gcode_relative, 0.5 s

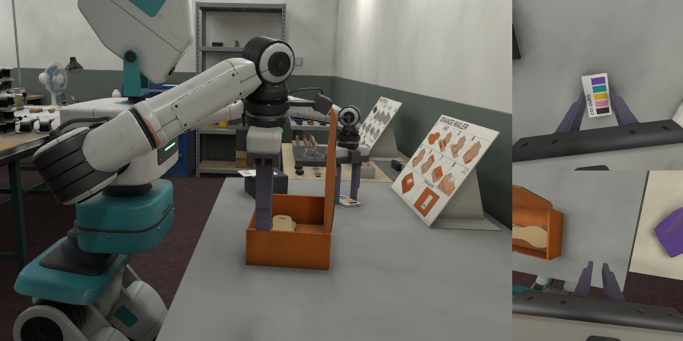R 395 -381 171, 0 17 -98, -2 -98 -17, 21. L 623 309 14, 0 0 -100, 89 46 0, 54. Base. Camera 418 -1122 421, -5 97 -22, 100 6 2

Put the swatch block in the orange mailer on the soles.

T2 G91 G1 X-0.8 Y-0.5 Z30.6 A0.0 B0.0 C0.0 S42.0
